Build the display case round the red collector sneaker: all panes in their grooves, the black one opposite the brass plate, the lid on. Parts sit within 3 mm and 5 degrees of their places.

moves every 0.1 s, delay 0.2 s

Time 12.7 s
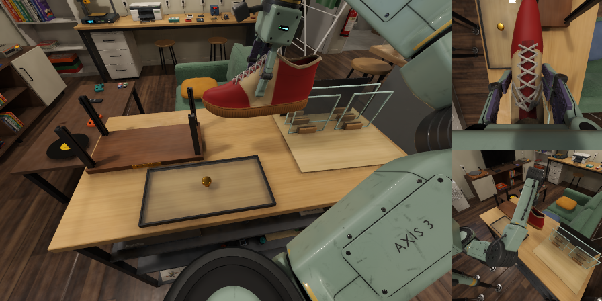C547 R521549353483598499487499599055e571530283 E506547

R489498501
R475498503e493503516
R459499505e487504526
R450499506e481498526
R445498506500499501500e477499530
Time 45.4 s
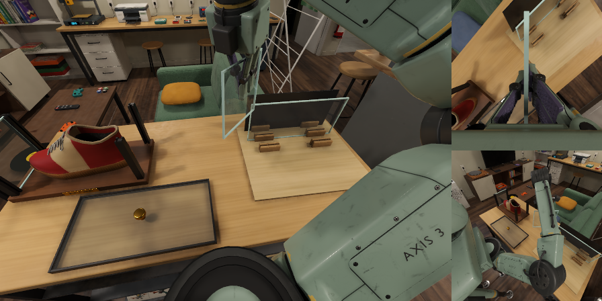C547 R510545340514597522583501444003e569526282 E506547

R500500500500500501500
hold
hold
R488500501500496500500
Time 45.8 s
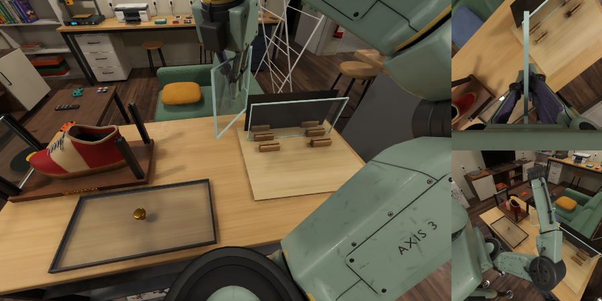C547 R506544339513597522585501447003e568525284 E506547

R474500503500492500500e487494513
R459500505500488500500e479491519
R449500506500485500500e473494528
R444500506501484500500e469498535
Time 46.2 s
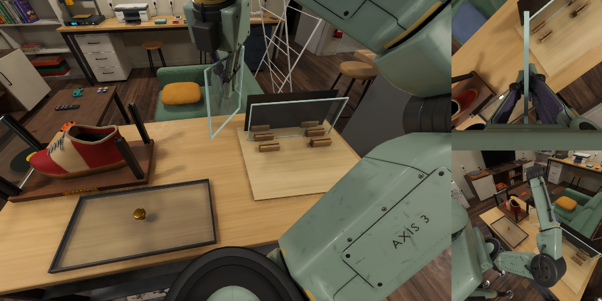C547 R501544340512597523587501452003e565524287 E506547

R444500507501484501500e467501536
R443499507500483501500e464503535
R444500506500483501500e462503532
R444500506501483501500
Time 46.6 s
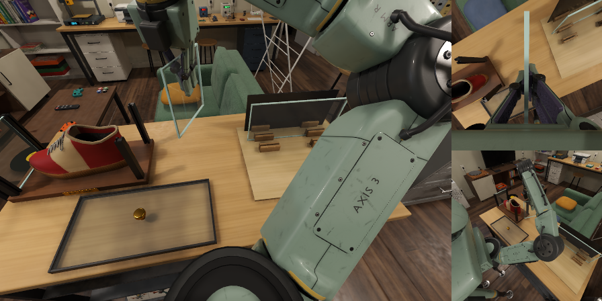C547 R478544342507597525596500473003e552522300 E506547

R443500506501483501500
R443500507500483501500
R448500506500484501500
R461502505501488501500e468509516
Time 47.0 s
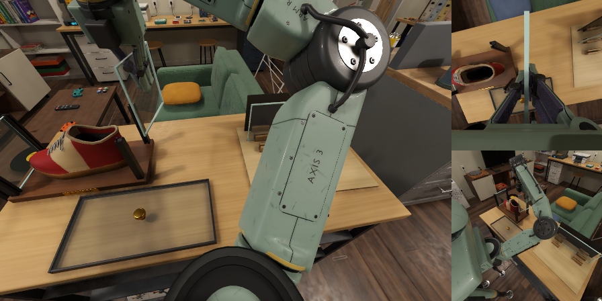C547 R454544345500597526600501497003e534523313 E506547

R474504503501492501500e477514516
R488504502e490512510
R497503501
hold
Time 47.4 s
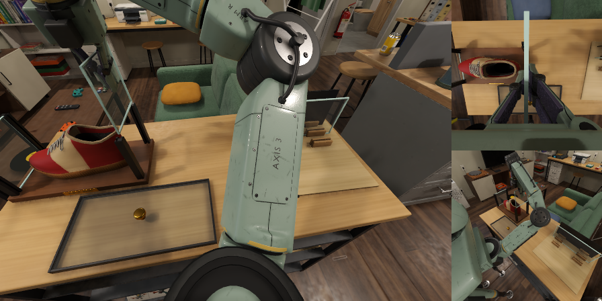C547 R437545347495597525599501515003e519526321 E506547

hold
hold
R500501500
R500504500
R500505500
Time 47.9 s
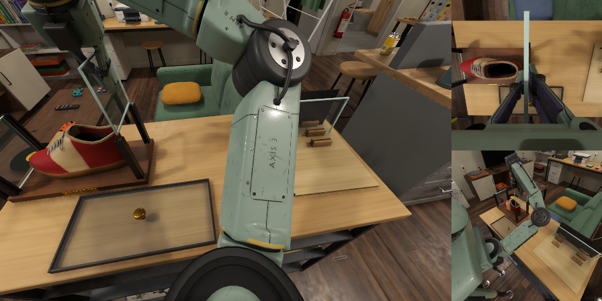C547 R435546347494597525599502516003e519528322 E506547

R500506500
R500505500
R500505500
R500505500
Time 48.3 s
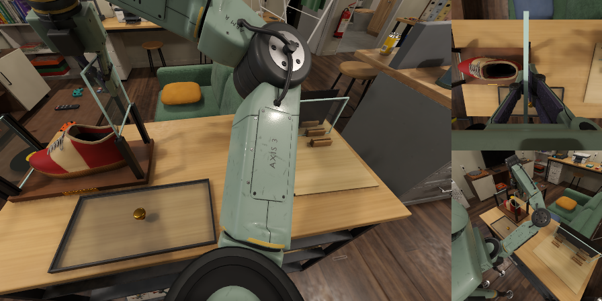C547 R435548347494597525599502516003e519529322 E506547

R500504500
hold
hold
R500509500
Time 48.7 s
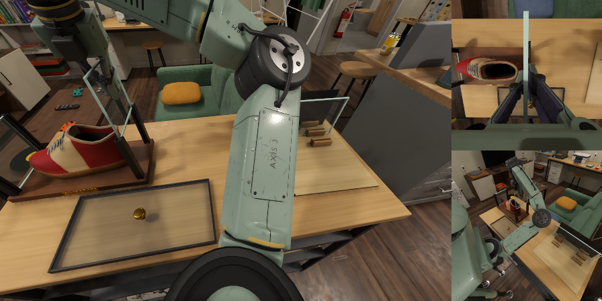C547 R435550347494597525599501516003e520530323 E506547

R500520500
R500531500e510512505
R500537500e511515506
R500540500e510517507
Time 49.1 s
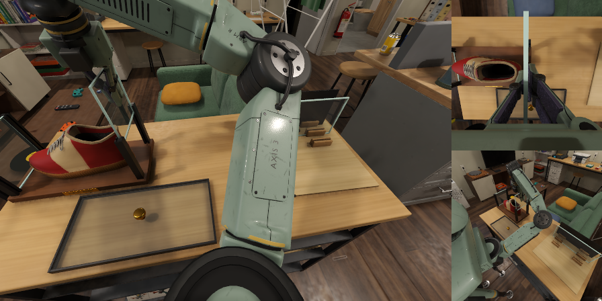C547 R435556347494597525599502516003e521532324 E506547

R500540500e509518507
R500540500e508518506
R500537500500500500500e507518506
R500529500e505514505
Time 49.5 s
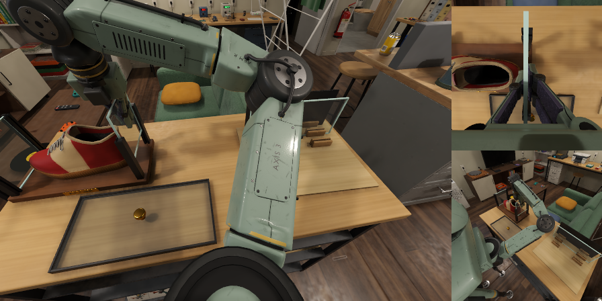C547 R435573347494597525599502516003e525539327 E506547

R500520500e503509503
R500514500e502506502
R500509500
R500504500
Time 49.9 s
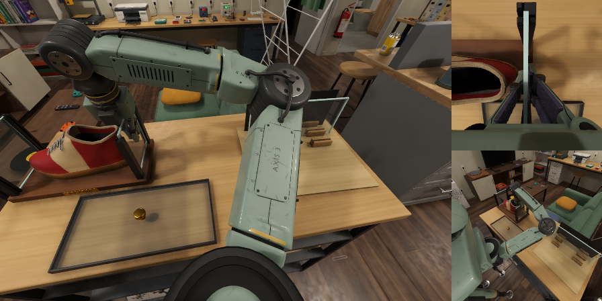C547 R435585347494597526599502516003e527545329 E506547

hold
hold
R500500500
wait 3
R500500500500500500514
R500500500500500500508
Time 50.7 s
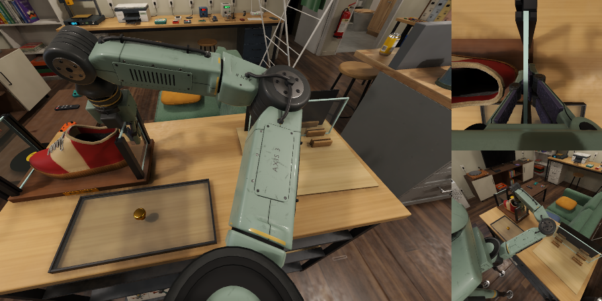C547 R435586347494597525599502516003e527546329 E506547

hold
hold
hold
hold
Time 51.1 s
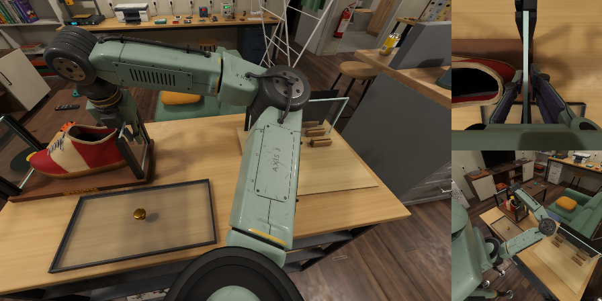C547 R435586347494597525599502516014e527546329 E506547

E505500
E524500
E547500
E562500
E554500
hold
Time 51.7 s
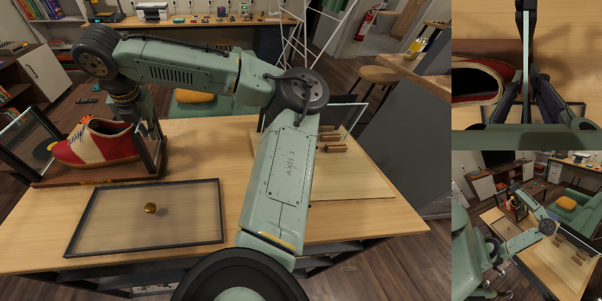C547 R449586354497597526600502505014e538546325 E512547

hold
hold
hold
hold
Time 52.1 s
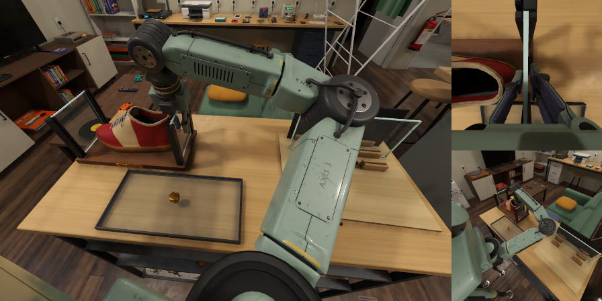C547 R468586361501597526600502490014e552546319 E521547

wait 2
R499489500500500500505
R499475499
R499460499e493481495
R502451500500500500503e492477493
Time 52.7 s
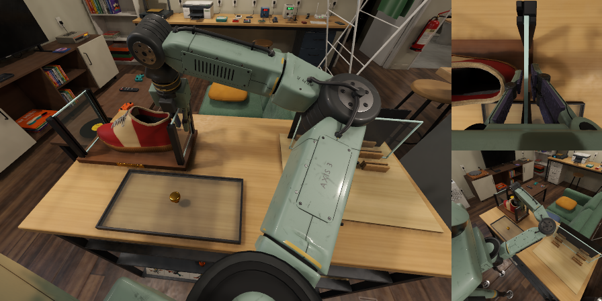C547 R468583361501597526599502490018e552545319 E521547

R510452500499503500500e495478491
R520461499498507500500e502483489
R535478499497512500500e515492486
R547492498496517501503e525499483
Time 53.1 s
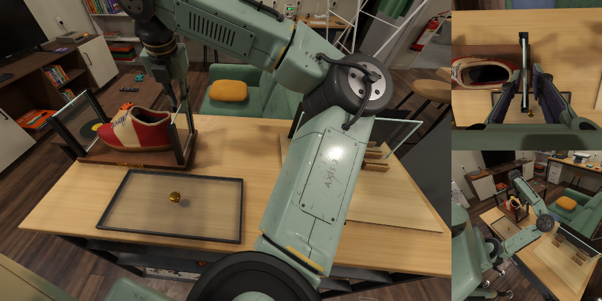C547 R471564360501597525599502487022e549537316 E521547

R552501498495519501500e529503481
R553501498495519501500e529504479
R551500498495518501500e526504479
R551500498495518502500e525505479
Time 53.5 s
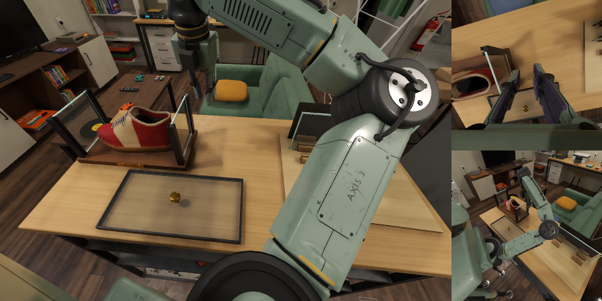C547 R491560359505598518593502463025e558536309 E521547

R552501498495519502500e524505478
R552501497496519502503e522505478
R553500497496519503500e521506477
R552500498496518503505e519503476
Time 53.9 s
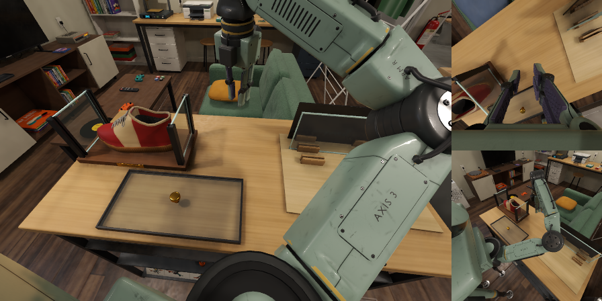C547 R513560358506599510579502439025e570538299 E521547

R552500498496518503500e515492471
R550500498496518503500e512492472
R551499498497519503500e512499477
R551500498498519504500e512504481
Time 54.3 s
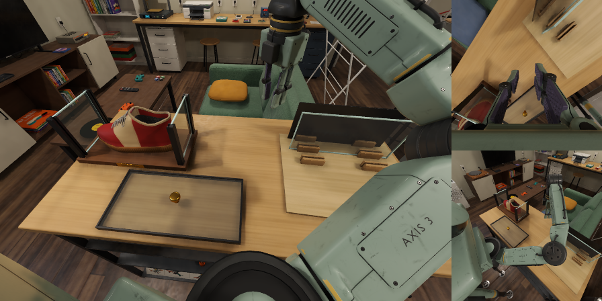C547 R536560357502600503559501420030e578538288 E521547

R553501498498519504500e511505483
R552501498498518504503e508505486
R551500498498518504500e507505488
R551500498498519504504e505503490
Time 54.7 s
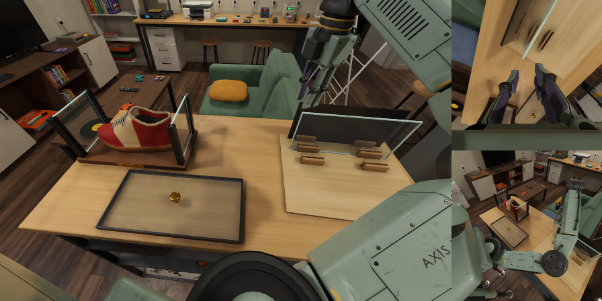C547 R555560356497600500538501407030e583539279 E521547

R552500498499519504500e504502492
R551502498500518504500e504503494
R549505499500517504500e503503496
R545510499500516504500
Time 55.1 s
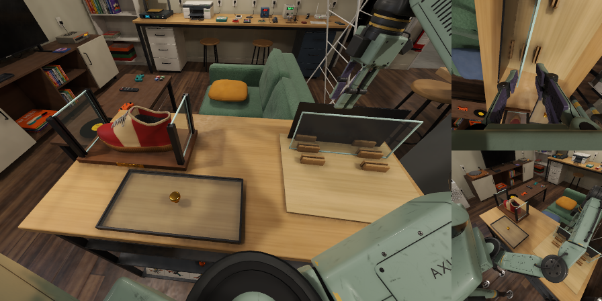C547 R577560355489599499511500401034e585540275 E521547

R532515499500512503500
R517517500500506501504
R506510501
R501503500500501499500
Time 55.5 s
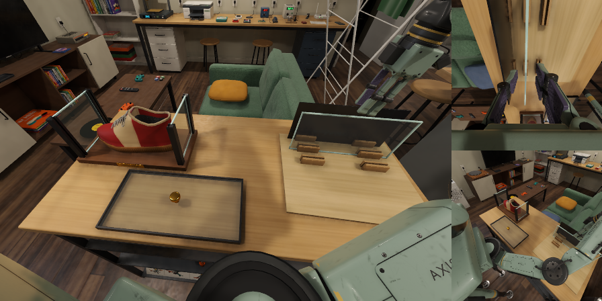C547 R596564354482598502488500401034e587544274 E521547

R500500500500501499497
hold
hold
hold
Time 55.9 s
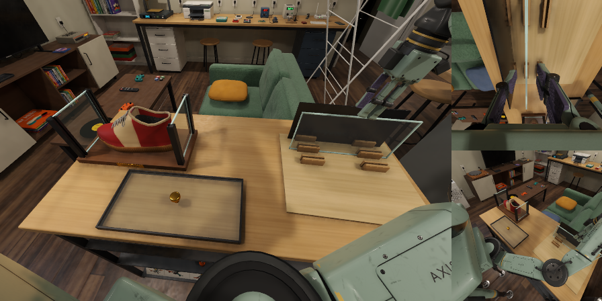C547 R598567354483599502485500401036e588545274 E521547

hold
hold
R500509500
R500520500501499500488
R500531501e508512489
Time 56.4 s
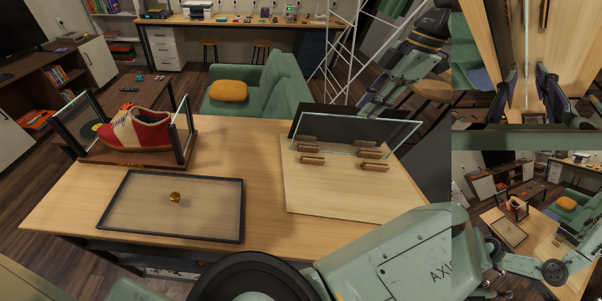C547 R598567354483599502485500401035e588545274 E521547

R500536500500500501482e506506487
R500535499e506508490
R500530500e505510492
R500522501e504510495
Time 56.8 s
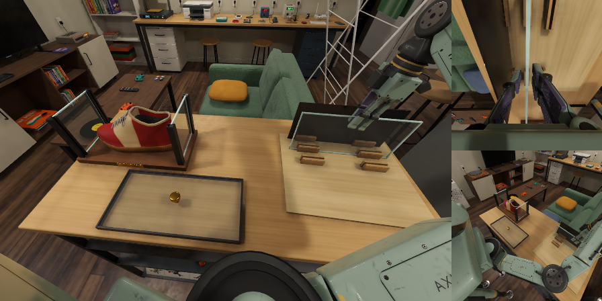C547 R598581355483598503486500401016e591549270 E521547

R500516500
R500508500
hold
hold
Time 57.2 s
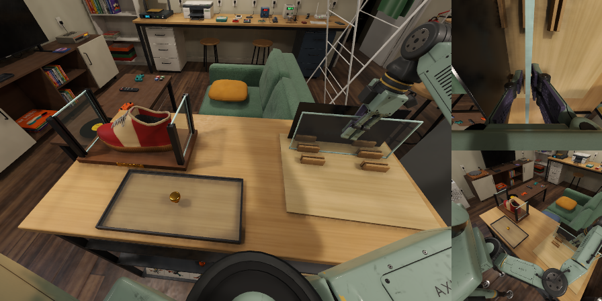C547 R598590355483598503486500401016e592553267 E521547

R500499499500500500484
hold
R500500500
hold
hold
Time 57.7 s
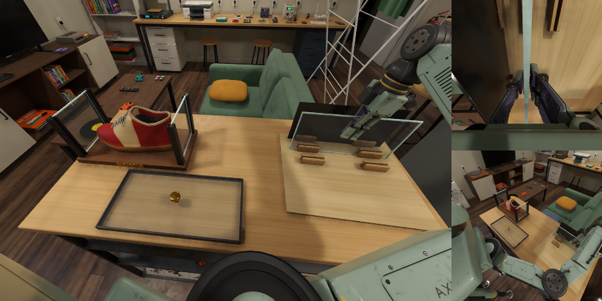C547 R598590354483598503486500401007e593554267 E521547

hold
hold
hold
hold
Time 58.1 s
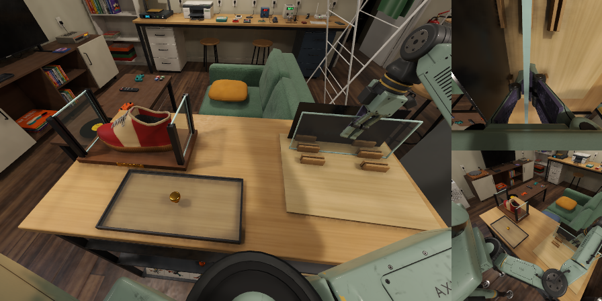C547 R598590355483598503486500401003e593554267 E521547

hold
R500489500
R500477500
R497462500e492480506
R491455500e490476508
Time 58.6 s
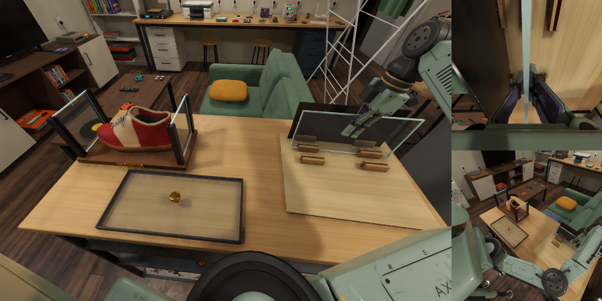C547 R598587354482598503486500401003e592553267 E521547

R478456499e490477504
R466465498e492481500
R457473497e494484497
R453480497500499500500e495487497
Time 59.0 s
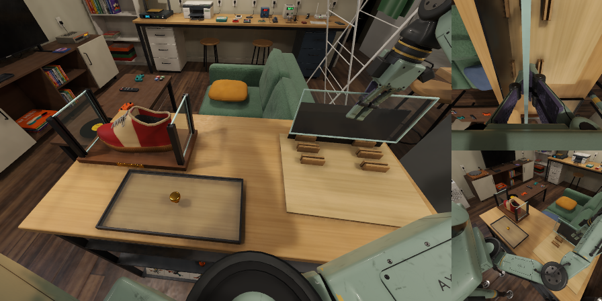C547 R591570354483598503486501401003e589544270 E521547

R451483497e495489499
R450483497e493487501
R451483497e493489503
R451483497e492488505
